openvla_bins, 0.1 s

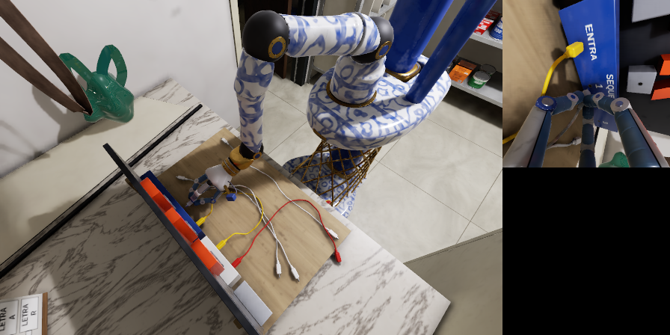R -186 104 775, -75 65 15, -64 -65 -40, 3, tips 0 -12 146, 3 2 141, -9 9 146. Base. Camera 772, -6 -52 -85

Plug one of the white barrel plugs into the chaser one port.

128 128 128 125 126 129 0 128 128 128 128 128 128 128 128 128 128 128 128
